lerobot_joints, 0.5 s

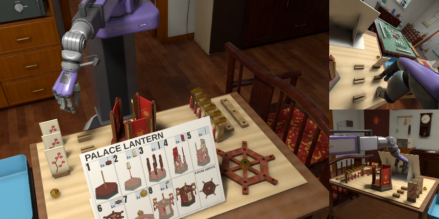R joints 28 91 92 -8 -59 16, 638 -324 1006, -5 5 -100, 75 -66 -7, 23, tips 15 28 122, 24 66 123, 6 66 123, -8 31 78, -18 32 70. Torso joints 703. Base. Camera 1677 -376 1803, -72 28 -64, 37 93 -1
{"j1.pos": 28.3, "j2.pos": 91.0, "j3.pos": 92.1, "j4.pos": -8.3, "j5.pos": -58.9, "j6.pos": 15.6, "grip.pos": 25, "thumb_x.pos": 14.9, "thumb_y.pos": 28.2, "thumb_z.pos": 122.1, "index_x.pos": 23.7, "index_y.pos": 66.4, "index_z.pos": 123.1, "middle_x.pos": 5.9, "middle_y.pos": 66.5, "middle_z.pos": 123.2, "ring_x.pos": -8.5, "ring_y.pos": 31.5, "ring_z.pos": 77.9, "little_x.pos": -18.0, "little_y.pos": 31.9, "little_z.pos": 70.1, "t1.pos": 703.4, "forward.pos": 0.0, "left.pos": 0.0, "turn_left.pos": 0.0}

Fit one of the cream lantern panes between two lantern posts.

{"j1.pos": 43.6, "j2.pos": 87.9, "j3.pos": 155.7, "j4.pos": 27.7, "j5.pos": -65.6, "j6.pos": -54.4, "grip.pos": 25, "thumb_x.pos": 15.5, "thumb_y.pos": 27.9, "thumb_z.pos": 122.0, "index_x.pos": 23.7, "index_y.pos": 66.4, "index_z.pos": 123.1, "middle_x.pos": 5.7, "middle_y.pos": 65.9, "middle_z.pos": 122.6, "ring_x.pos": -8.5, "ring_y.pos": 31.4, "ring_z.pos": 77.4, "little_x.pos": -17.4, "little_y.pos": 32.1, "little_z.pos": 70.5, "t1.pos": 703.5, "forward.pos": -0.1, "left.pos": 0.1, "turn_left.pos": 0.0}
